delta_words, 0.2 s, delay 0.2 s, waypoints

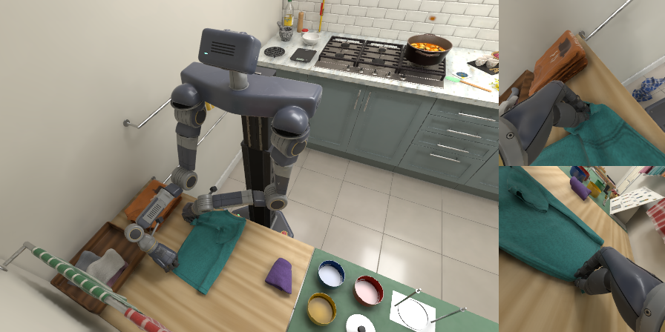R -397 1103 420, 4 100 -2, 88 -5 -47, 0, tips 14 38 125, 22 50 125, 5 50 126, -12 47 122, -28 49 109. L -335 1102 651, 0 100 0, 90 0 -44, 0, tips 15 -39 126, 23 -51 126, 4 -50 126, -12 -47 122, -28 -49 109. Base. Camera 1899, -4 75 66, 100 6 0

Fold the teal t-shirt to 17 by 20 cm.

R right 5 down 2 near 2 tipaway 0t504533485i496483492m500491496r500500500l500500500 L right 7 down 3 near 3 tipaway 0t503467485i496518492m500508495r500500500l500499500 B499500500
